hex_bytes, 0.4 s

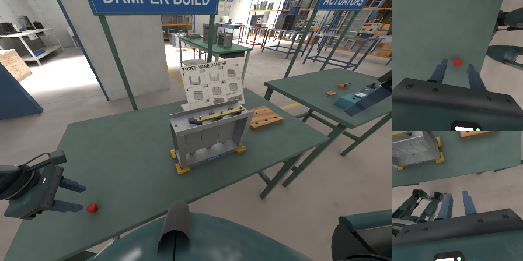R 379 167 264, -13 95 27, 90 -1 44, 24. L -340 397 150, 29 95 13, 41 0 -91, 48. Base. Head -6 42. Camera 488, 0 67 74, 100 0 0

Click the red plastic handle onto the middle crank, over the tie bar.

800800800800800800C7679983292F7AC8498F5913800800800800800
